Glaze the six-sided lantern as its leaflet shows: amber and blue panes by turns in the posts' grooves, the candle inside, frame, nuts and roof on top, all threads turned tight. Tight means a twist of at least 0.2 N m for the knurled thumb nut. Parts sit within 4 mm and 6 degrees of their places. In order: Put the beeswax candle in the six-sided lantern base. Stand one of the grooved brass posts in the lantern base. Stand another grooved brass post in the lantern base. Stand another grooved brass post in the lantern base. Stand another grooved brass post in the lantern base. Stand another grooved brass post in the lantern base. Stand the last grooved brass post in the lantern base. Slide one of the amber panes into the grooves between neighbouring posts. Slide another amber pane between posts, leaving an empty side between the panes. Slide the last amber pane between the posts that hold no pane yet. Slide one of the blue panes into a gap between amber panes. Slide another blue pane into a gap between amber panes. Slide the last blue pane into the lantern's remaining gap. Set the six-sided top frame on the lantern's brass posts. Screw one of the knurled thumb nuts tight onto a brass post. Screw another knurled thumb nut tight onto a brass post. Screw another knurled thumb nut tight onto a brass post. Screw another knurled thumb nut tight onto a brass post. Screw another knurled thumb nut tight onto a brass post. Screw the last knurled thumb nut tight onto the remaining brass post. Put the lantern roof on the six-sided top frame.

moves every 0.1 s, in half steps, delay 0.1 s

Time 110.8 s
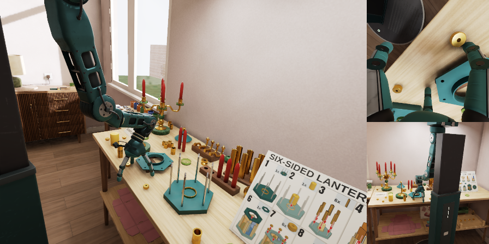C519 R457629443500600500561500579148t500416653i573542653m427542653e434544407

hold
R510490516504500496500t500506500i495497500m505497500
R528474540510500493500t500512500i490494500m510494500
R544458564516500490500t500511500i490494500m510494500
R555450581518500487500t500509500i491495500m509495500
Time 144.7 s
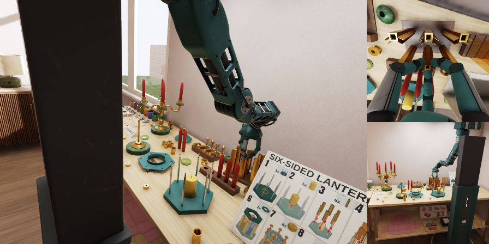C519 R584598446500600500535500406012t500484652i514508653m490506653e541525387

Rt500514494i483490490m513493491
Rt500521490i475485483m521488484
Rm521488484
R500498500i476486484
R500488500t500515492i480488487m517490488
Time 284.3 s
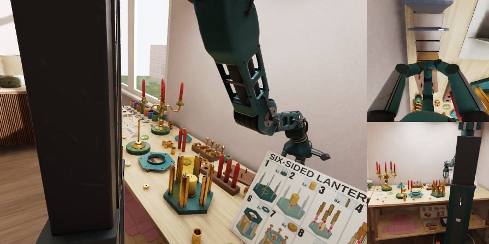C519 R621600417500600500403500477000t500493651i506503651m491505653e553529373

R500476500
R500476498
R500474500
R498472500
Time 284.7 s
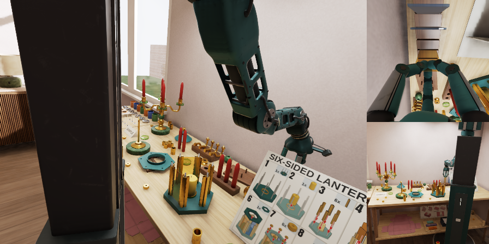C519 R621595417500600500403500477000t500493651i506503651m491505653e552529372

R490466501
R476456502498498500500
R447446505496492502500
R419438506494488501500
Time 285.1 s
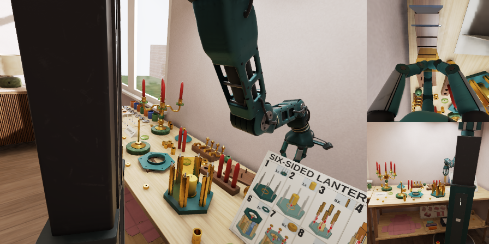C519 R617587417500600499403500476000t500494651i506503651m491505653e548532371

R401432505494486501500
R403436501496488502500
R440460498
R478486500498498502500
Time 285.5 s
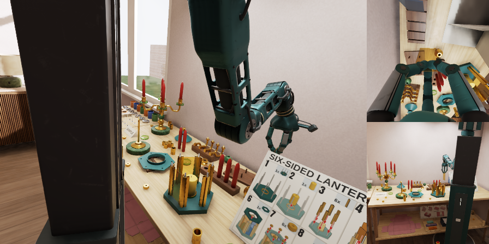C519 R598574418501600497406499467000t500494651i506503651m491505653e538538369

R500500500
hold
hold
hold
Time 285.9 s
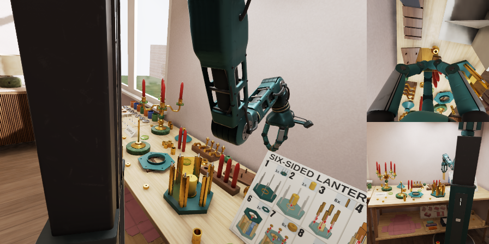C519 R597573418500600496406498467000t500494651i506503651m491505653e538537369

R498498500
R498498500
hold
hold
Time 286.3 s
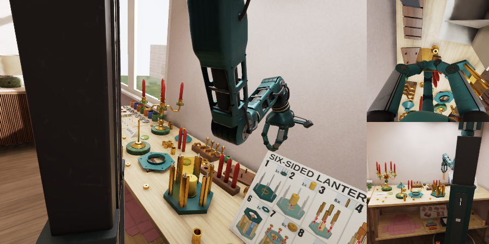C519 R597573418500600496406498467000t500494651i506503651m491505653e538537369

R472478495500496502500
R441456490500490502500
R412446480500488500500
R393450468502486498500
